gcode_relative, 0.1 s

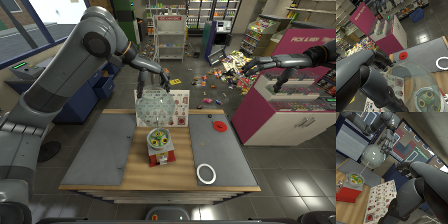R 518 -362 521, 8 39 -92, 18 90 40, 96, tips 17 -31 110, 31 123 112, 6 125 113, -20 125 109. L 479 53 512, -2 0 -100, -43 90 1, 92, tips 17 8 123, 29 -101 124, 6 -101 124, -17 -94 121. Base. Head 0 46. Camera 131 -1 759, 70 0 -72, 0 -100 0

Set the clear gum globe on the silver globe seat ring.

T2 G91 G1 X0.0 Y-0.5 Z-6.2 A0.2 B0.0 C-0.4 S77.8
